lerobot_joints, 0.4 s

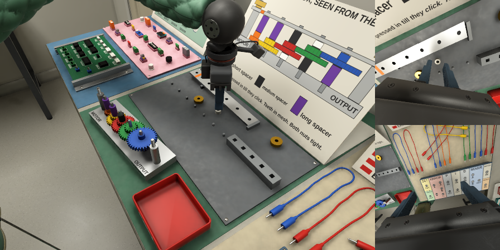R joints 135 67 -109 103 -68 108 -144, 659 -479 283, 0 0 -100, 0 -100 0, 110. L joints 109 27 -105 101 106 -81 35, 750 -1 41, 0 0 -100, -58 -82 0, 28. Torso joints 482. Camera 421 -437 485, 34 63 -70, 86 -51 -4
{"right_j1.pos": 135.3, "right_j2.pos": 67.1, "right_j3.pos": -109.2, "right_j4.pos": 103.1, "right_j5.pos": -68.3, "right_j6.pos": 108.1, "right_j7.pos": -143.5, "right_grip.pos": 100, "left_j1.pos": 109.4, "left_j2.pos": 27.2, "left_j3.pos": -104.8, "left_j4.pos": 101.2, "left_j5.pos": 105.8, "left_j6.pos": -81.1, "left_j7.pos": 35.4, "left_grip.pos": 26, "t1.pos": 482.0}

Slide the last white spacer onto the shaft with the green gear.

{"right_j1.pos": 135.2, "right_j2.pos": 67.1, "right_j3.pos": -109.2, "right_j4.pos": 103.0, "right_j5.pos": -68.3, "right_j6.pos": 108.0, "right_j7.pos": -143.6, "right_grip.pos": 100, "left_j1.pos": 109.2, "left_j2.pos": 27.2, "left_j3.pos": -104.9, "left_j4.pos": 101.4, "left_j5.pos": 105.4, "left_j6.pos": -80.9, "left_j7.pos": 35.5, "left_grip.pos": 26, "t1.pos": 481.8}
